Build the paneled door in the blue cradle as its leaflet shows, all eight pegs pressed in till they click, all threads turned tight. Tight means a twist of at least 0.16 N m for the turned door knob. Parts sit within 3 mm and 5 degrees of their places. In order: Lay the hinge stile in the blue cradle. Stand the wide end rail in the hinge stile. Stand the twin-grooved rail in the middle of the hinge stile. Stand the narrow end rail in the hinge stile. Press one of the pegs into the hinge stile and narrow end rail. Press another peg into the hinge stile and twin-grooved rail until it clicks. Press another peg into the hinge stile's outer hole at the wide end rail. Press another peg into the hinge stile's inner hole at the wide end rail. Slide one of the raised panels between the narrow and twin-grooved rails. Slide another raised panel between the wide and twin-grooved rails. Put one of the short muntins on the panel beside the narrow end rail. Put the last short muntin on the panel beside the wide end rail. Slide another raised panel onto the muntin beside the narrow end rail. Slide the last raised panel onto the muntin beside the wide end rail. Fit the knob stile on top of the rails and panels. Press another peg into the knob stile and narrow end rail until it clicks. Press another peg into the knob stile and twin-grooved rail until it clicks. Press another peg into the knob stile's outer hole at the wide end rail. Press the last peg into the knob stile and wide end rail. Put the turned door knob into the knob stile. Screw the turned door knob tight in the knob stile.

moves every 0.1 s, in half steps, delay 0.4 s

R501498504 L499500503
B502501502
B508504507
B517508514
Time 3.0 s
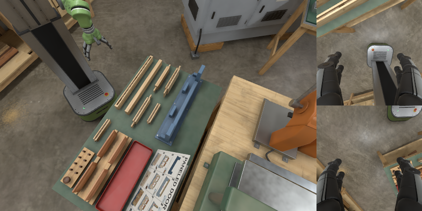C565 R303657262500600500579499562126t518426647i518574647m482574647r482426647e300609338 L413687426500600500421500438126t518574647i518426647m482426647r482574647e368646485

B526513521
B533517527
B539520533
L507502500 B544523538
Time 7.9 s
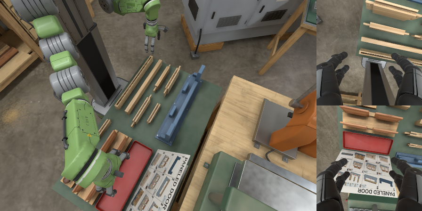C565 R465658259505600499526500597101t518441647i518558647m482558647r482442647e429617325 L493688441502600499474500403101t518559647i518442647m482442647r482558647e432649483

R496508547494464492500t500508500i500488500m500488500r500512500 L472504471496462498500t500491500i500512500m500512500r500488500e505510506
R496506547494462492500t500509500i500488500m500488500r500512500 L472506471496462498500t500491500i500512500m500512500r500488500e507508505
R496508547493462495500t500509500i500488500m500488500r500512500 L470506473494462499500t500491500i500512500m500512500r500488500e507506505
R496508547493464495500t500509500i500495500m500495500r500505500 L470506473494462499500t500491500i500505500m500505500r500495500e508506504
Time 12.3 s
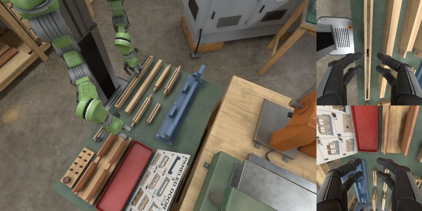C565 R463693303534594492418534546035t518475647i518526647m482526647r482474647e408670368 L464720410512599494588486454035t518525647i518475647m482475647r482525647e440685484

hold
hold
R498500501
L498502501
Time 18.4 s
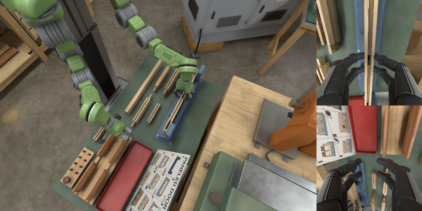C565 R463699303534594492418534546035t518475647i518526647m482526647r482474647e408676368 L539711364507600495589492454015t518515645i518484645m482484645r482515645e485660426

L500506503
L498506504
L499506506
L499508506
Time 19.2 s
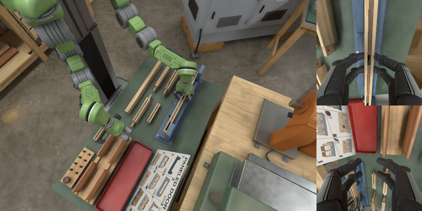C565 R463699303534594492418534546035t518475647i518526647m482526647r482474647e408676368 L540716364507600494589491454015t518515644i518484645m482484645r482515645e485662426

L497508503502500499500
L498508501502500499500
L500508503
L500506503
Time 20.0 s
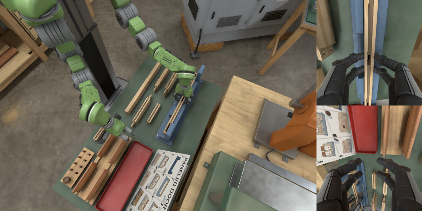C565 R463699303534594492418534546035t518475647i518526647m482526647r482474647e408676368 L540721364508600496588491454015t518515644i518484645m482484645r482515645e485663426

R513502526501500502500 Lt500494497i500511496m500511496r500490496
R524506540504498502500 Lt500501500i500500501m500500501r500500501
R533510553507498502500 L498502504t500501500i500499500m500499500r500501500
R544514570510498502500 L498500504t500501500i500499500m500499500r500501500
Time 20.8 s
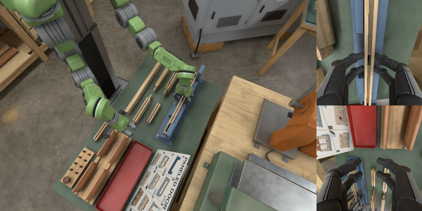C565 R467700309533594494418532546035t518475647i518526647m482526647r482474647e408677371 L540721364508600496589491454019t518517645i518482646m482482646r482517646e485663426

R553516588513498503500 L501456543502500496500r500504501
R553516588511498501500 L506462565502500496500t500501501
R554514590511498501500 L511472584505500496500i500499500
R556514588510498502500 L512484598506500495500
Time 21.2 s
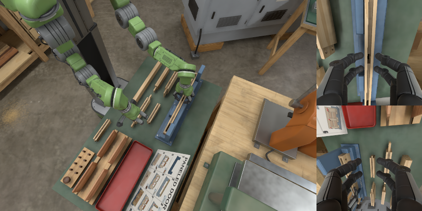C565 R479704329531595502416526548035t518475647i518526647m482526647r482474647e410679376 L540717365508600496588491454029t518522645i518478646m482478646r482521645e485663426

R555516587511498504500 L514490607505502493500
R553516588513498503500 L515492611507502492500
R553516588511498501500 L515492611507500492500
R552516587511498501500 L514492612507500492500
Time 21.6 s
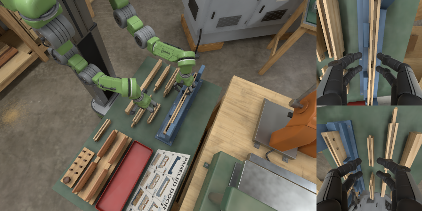C565 R491708348529595510415520549035t518475647i518526647m482526647r482474647e414681378 L541709377512599497588488454034t518525646i518475646m482475646r482525646e482666434

R553516585511498501500 L515492611508500494500
R553516585511498501500 L514492610508500494500
R551514582511498501500 L514492610507502492500
R545512572511498501500 L514492610507502492500
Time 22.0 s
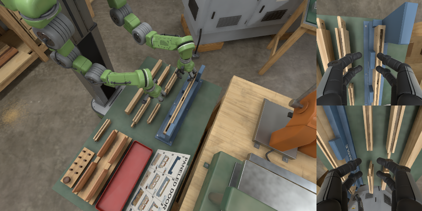C565 R503712367525595518414514549035t518475647i518526647m482526647r482474647e420682380 L545707400517598500587484453035t518525647i518475646m482475646r482525646e478672447

R536510561508498501500 L514492610507500492500
R525508544507500499500 L512492611507500492500
R517504527504500499500 L512492611507500492500
R507500512 L513492608507500492500
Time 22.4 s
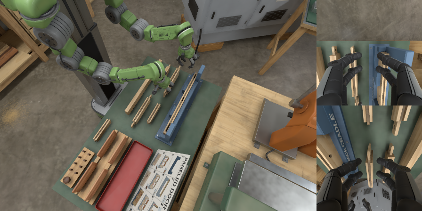C565 R513715383523594524413509548035t518475647i518526647m482526647r482474647e429683383 L548706420522597503586482452035t518525647i518475646m482475646r482525646e473675458

L513492605507500492500
L511492594505500493500
L509494578505500493500
L507496556505500496500
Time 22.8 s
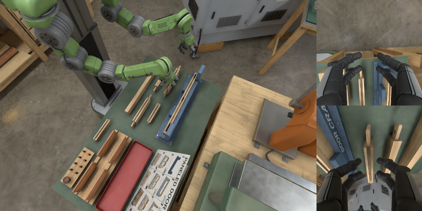C565 R521717395521593530412504548035t518475647i518526647m482526647r482474647e434683385 L552704447529596506584478451035t518525647i518475646m482475646r482525646e468677467

L503496536503500497500
L501496517
L498498507
hold
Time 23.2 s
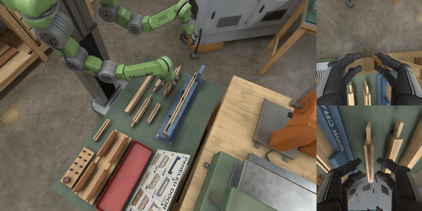C565 R521717396521593530412505548035t518475647i518526647m482526647r482474647e435683385 L555702467534594508583475450035t518525647i518475646m482475646r482525646e466679473

hold
hold
hold
L497498497
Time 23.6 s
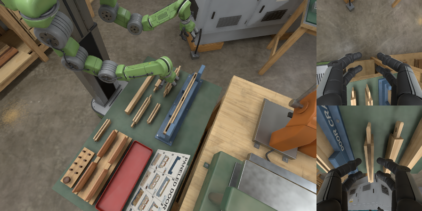C565 R521717396522593530412505548035t518475647i518526647m482526647r482474647e435683385 L556702472535593509582475449035t518525647i518475646m482475646r482525646e466679474

R497500497 L496496495
hold
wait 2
R498510501
R500524503
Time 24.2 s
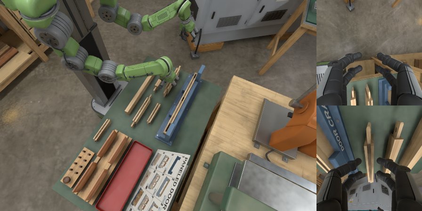C565 R521717396522593530412505548035t518475647i518526647m482526647r482474647e434683385 L555702472535593510582475449035t518525647i518475646m482475646r482525646e466679474

R500540503
R500546503502500499500t500503500i500497500m500497500r500503500
R498538504t500509500i500491500m500491500r500509500
R498522501t500507500i500493500m500493500r500507500
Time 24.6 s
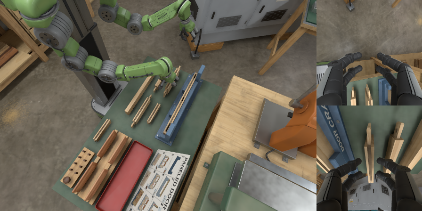C565 R521718396521593530412505548035t518475647i518526647m482526647r482474647e434683385 L555702472535593510582475449035t518525647i518475646m482475646r482525646e466679474

Rt500510497i500485495m500485495r500515495
R497502500t500502500i500497500m500497500r500502500
Rt500504499i500495499m500495499r500505499
Rt500517492i500476489m500476489r500524489
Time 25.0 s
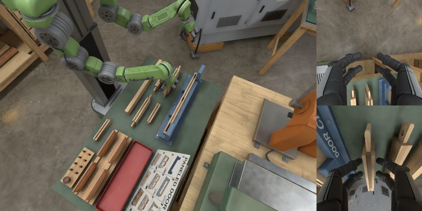C565 R522727396521593531412504548029t518478647i518523647m482523647r482477647e433686385 L555702472535593510582475449035t518525647i518475646m482475646r482525646e466679474

Rt500530484i500459475m500459475r500540475
R497494500t500534479i500454467m500454467r500545468
R497474500
R499450498t500532480 L497498500
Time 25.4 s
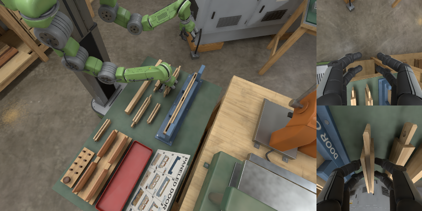C565 R521728396522593531412505548019t518483646i518517647m482518647r482483646e433686385 L555702472535593510582475449035t518525647i518475646m482475646r482525646e466679474

R500430500
R497424500
R497448500
hold
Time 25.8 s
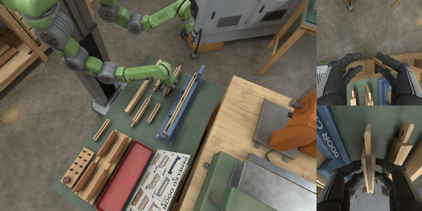C565 R521725396522593531412504548015t518485645i518516646m482516646r482485645e433686385 L555702472535593510582475449035t518525647i518475646m482475646r482525646e466679474

R500496500
hold
R496496498
R497492493496500501500
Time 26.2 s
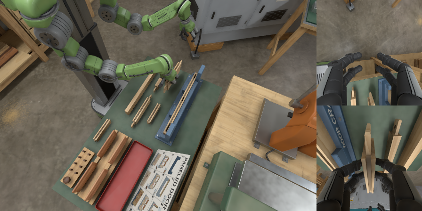C565 R521713396522593531413505548015t518485645i518516646m482516646r482485645e435682385 L555702472535593510582475449035t518525647i518475646m482475646r482525646e466679474

R497488484493500503500
R497480471486500508500
R496474460479500512500
R497468451474500516500
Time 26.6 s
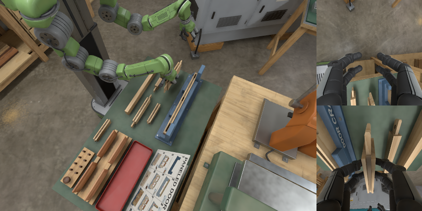C565 R522713396522593531412504548015t518485645i518516646m482516646r482485645e436681385 L555702472535593510582475449035t518525647i518475646m482475646r482525646e466679474

R496466444468500518500
R496462441467500519500
R496462441467500519500
R493464441467500519500
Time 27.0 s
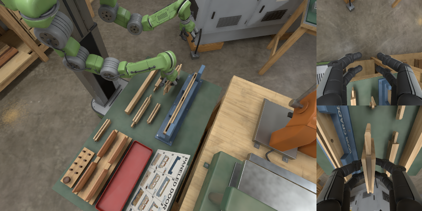C565 R521709389515597519412504547015t518486645i518516646m482516646r482485645e439677385 L555702472535593510582475449035t518525647i518475646m482475646r482525646e466679474

R492464442467500519500
R492464445467500519500
R490464446464498519500
R486464447464498519500
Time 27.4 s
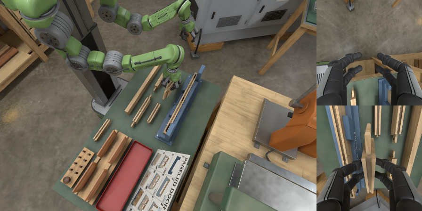C565 R521703378503600498412503547015t518486645i518516646m482516646r482485645e446665385 L555702472535593510582475449035t518525647i518475646m482475646r482525646e465679474

R486462447467500519500
R486462447467500519500
R486464447465500518500
R489464448464498519500e521490504
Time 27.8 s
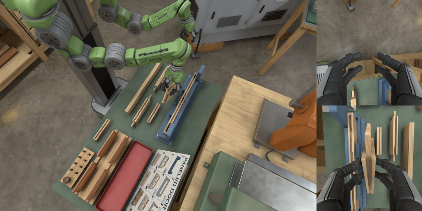C565 R519697365489596474411502545015t518486645i518516646m482516646r482485645e451654386 L555702472535593510582475449035t518525647i518475646m482475646r482525646e465679474

R493466447464498519500e524506501 Le502496499
R496468444465500518500e527508499
R499470442464500516500e527510496 Le502496499
R505474439464500516500e531512493 Le502498499
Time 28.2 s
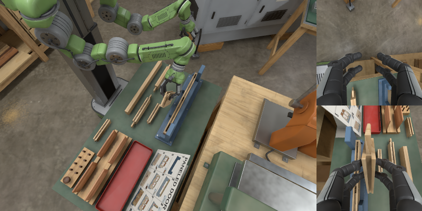C565 R516688352475582449411501545015t518486645i518516646m482516646r482485645e454646387 L555702472535593510582475449035t518525647i518475646m482475646r482525646e465679474

R511476440466500515500
R512480444470498514500
R511484453474498513500
R508488465481498508500
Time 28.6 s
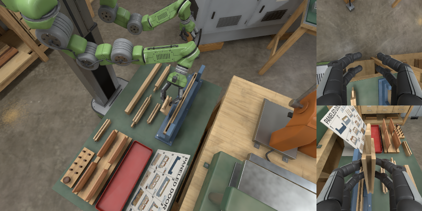C565 R515681339465562430410500544015t518486645i518516646m482516646r482485645e459647387 L555702472535593510582475449035t518525647i518475646m482475646r482525646e465678474

R505492478487498503500
R501496489493500501500
hold
R496496498500498500500
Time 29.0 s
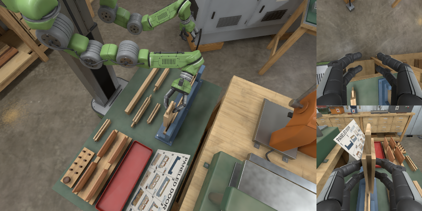C565 R518677327460542419410500544015t518486645i518516646m482516646r482485645e466648385 L555702472535593510582475449035t518525647i518475646m482475646r482525646e465678474

R496498501
R496498501
Rt500531482i500454467m500454467r500543470
hold
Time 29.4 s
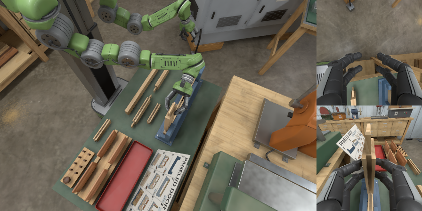C565 R519677325459538417410501544015t518486645i518516646m482516646r482485645e468647384 L555702472535593510582475449035t518525647i518475646m482475646r482525646e465678474

hold
R494498499
hold
R494498499498502501500
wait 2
R497498500
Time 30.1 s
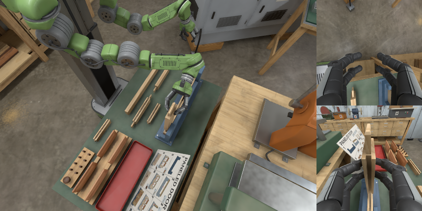C565 R519677325460539417410501543015t518485645i518516646m482516646r482485645e467648384 L555702472535593510582475449035t518525647i518475646m482475646r482525646e465678474

R499504498
R499508496
R497508497498500501500
R497508500
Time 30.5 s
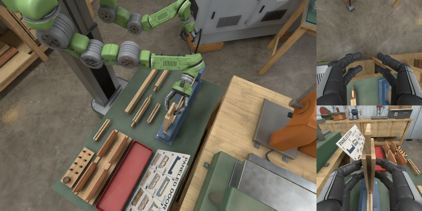C565 R519677325459538417410500544015t518485645i518516646m482516646r482485645e467648384 L555702472535593510582475449035t518525647i518475646m482475646r482525646e465678474

R496510501
R497510500
R496510498
R494508499
